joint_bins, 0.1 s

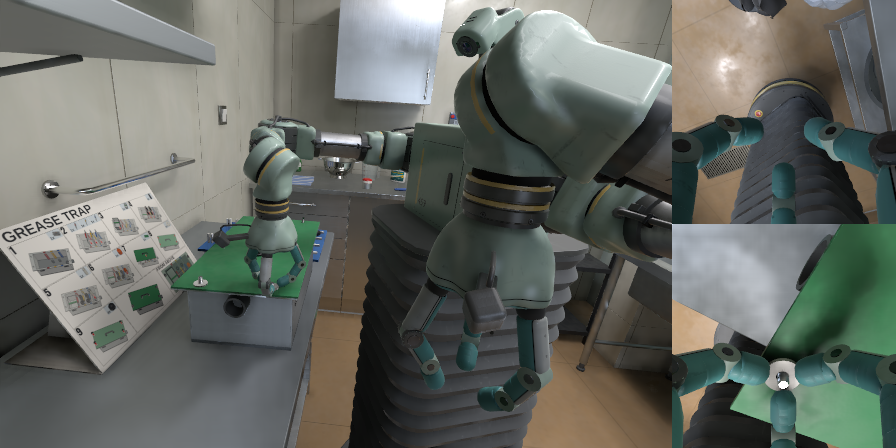R joints 93 8 -94 99 -121 107 -18, 435 30 159, -1 -4 -100, -27 -96 4, 19, tips 0 -19 132, 15 8 132, -15 8 132. L joints 110 87 -84 132 -125 139 -15, 287 409 275, 0 0 -100, 99 -17 0, 34, tips 0 25 147, 21 -13 146, -22 -13 147. Torso joints 433. Base. Camera 469 618 492, -24 -92 -32, -97 23 7

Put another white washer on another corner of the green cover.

128 128 128 128 128 128 128 8 128 128 128 128 128 128 128 128 128 128 128 128 128 128 128 128 61 128 128 128 128 128 128 128 128 128 128 128 128 128
